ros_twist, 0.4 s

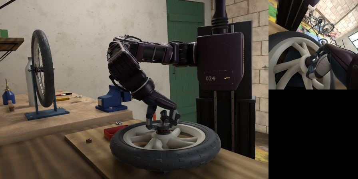R 503 -92 92, -1 1 -100, -64 77 1, 19, tips 14 17 91, 14 59 91, 5 38 53, -8 36 47, -18 35 43. Base. Camera 1036 119 278, -87 -48 -12, -48 88 -6

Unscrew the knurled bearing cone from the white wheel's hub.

twist: {linear: {x: 0.001, y: -0.002, z: -0.001}, angular: {x: -0.01, y: 0.00, z: -1.61}}
gripper: {position: 0.026}
thumb: {thumb_x: -0.002, thumb_y: -0.021, thumb_z: 0.003}
index: {index_x: -0.003, index_y: 0.020, index_z: 0.003}
middle: {middle_x: 0.000, middle_y: 0.000, middle_z: 0.000}
ring: {ring_x: 0.000, ring_y: -0.002, ring_z: 0.000}
little: {little_x: 0.000, little_y: 0.000, little_z: 0.000}
cmd_vel: {linear: {x: 0.000, y: 0.000}, angular: {z: 0.000}}
